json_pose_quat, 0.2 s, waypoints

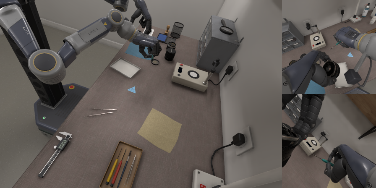R 623 3 174, 45 -1 -89, 85 30 42, 0, tips 18 35 107, 19 54 109, 7 45 64, -10 43 57, -22 42 52. L 496 107 220, -23 -36 -91, -97 0 25, 56, tips 16 -13 125, 24 -83 126, 6 -84 125, -10 -43 55, -22 -42 51. Camera 685 -605 596, -8 65 -75, 94 30 16
{"right": {"position": [0.623, 0.003, 0.174], "rotation": [0.189, 0.575, 0.785, 0.132], "gripper": 0.000, "thumb": [0.018, 0.035, 0.107], "index": [0.019, 0.054, 0.109], "middle": [0.007, 0.045, 0.064], "ring": [-0.010, 0.043, 0.057], "little": [-0.022, 0.042, 0.052]}, "left": {"position": [0.496, 0.107, 0.220], "rotation": [0.213, 0.705, -0.675, 0.041], "gripper": 0.056, "thumb": [0.016, -0.013, 0.125], "index": [0.024, -0.083, 0.126], "middle": [0.006, -0.084, 0.125], "ring": [-0.010, -0.043, 0.055], "little": [-0.022, -0.042, 0.051]}}

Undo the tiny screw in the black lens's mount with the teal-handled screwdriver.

{"right": {"position": [0.627, 0.005, 0.169], "rotation": [0.190, 0.575, 0.785, 0.133], "thumb": [0.018, 0.040, 0.105], "index": [0.020, 0.050, 0.106]}, "left": {"gripper": 0.041, "thumb": [0.017, -0.035, 0.121], "index": [0.023, -0.073, 0.124], "middle": [0.006, -0.072, 0.122], "ring": [-0.010, -0.044, 0.055], "little": [-0.021, -0.042, 0.051]}}
